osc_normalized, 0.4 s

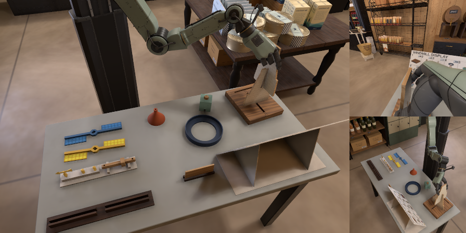R 541 532 284, 9 57 -82, 99 -16 0, 55, tips 21 5 149, 19 105 150, 8 54 76, -13 51 67. Camera 1079 -274 876, -58 35 -74, 51 86 0

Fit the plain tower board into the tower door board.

[0.001, 0.016, -0.031, 0.000, 0.000, -0.001, 0.30, 0.013, 0.003, -0.005, 0.000, 0.000, 0.000, 0.000, 0.000, 0.000, 0.000, 0.000, 0.000]
